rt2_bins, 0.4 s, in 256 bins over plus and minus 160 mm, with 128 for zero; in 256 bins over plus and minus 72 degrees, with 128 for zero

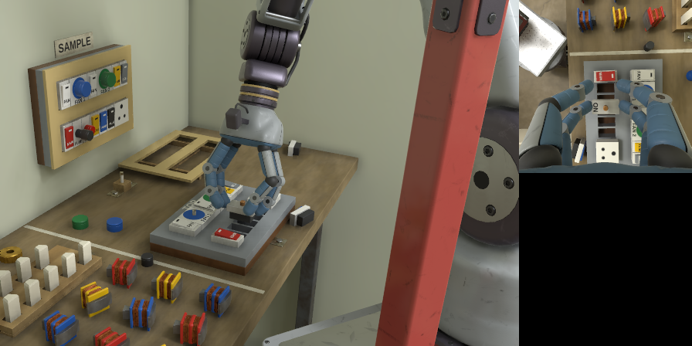R 684 101 861, -24 28 -93, 76 65 0, 32, tips 18 -24 146, 18 24 146, -18 28 148, -18 -28 147. Base. Camera -35 469 1265, 80 -45 -40, -47 -88 5

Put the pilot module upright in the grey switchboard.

0 128 128 127 128 128 128 190 128 128 128 128 128 128 128 126 127 128 130 127 128 128 128
